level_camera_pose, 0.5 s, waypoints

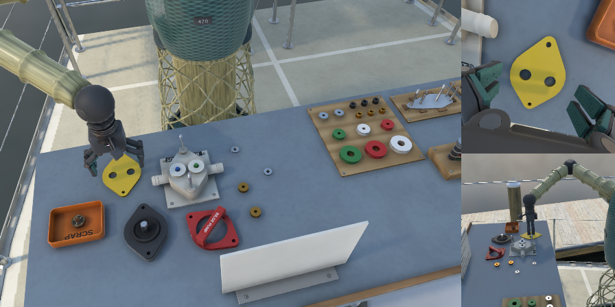R -311 834 621, -1 100 0, -97 -1 -24, 112. Base. Camera 879, 0 78 62, 100 0 0
R422709405499600500403499476112 B500500500

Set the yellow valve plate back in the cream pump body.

R422720405500600500403500476112
